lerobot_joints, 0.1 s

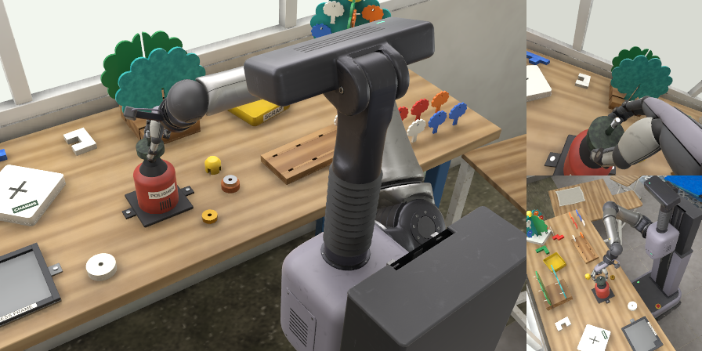R joints 133 19 69 99 -93 -69 116, 526 65 152, 19 35 -92, 88 -47 0, 46, tips 12 10 105, 20 68 105, 5 69 105, -8 34 53. Torso joints 604. Base. Camera -339 426 853, 61 -45 -65, -59 -81 0
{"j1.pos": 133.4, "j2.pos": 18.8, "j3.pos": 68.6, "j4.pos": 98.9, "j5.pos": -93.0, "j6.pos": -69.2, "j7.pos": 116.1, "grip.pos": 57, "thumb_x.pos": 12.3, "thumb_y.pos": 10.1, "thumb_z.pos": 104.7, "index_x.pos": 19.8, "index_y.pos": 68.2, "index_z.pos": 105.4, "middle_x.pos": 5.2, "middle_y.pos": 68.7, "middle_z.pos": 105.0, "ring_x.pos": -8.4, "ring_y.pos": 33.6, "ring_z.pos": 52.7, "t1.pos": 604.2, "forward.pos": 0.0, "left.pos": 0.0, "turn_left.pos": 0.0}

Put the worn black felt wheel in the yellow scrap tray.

{"j1.pos": 134.1, "j2.pos": 18.9, "j3.pos": 70.6, "j4.pos": 96.5, "j5.pos": -91.2, "j6.pos": -71.3, "j7.pos": 113.3, "grip.pos": 38, "thumb_x.pos": 13.5, "thumb_y.pos": 25.0, "thumb_z.pos": 102.6, "index_x.pos": 18.8, "index_y.pos": 59.9, "index_z.pos": 104.3, "middle_x.pos": 5.2, "middle_y.pos": 62.2, "middle_z.pos": 103.9, "ring_x.pos": -8.4, "ring_y.pos": 33.8, "ring_z.pos": 51.4, "t1.pos": 604.2, "forward.pos": 0.0, "left.pos": -0.1, "turn_left.pos": 0.0}
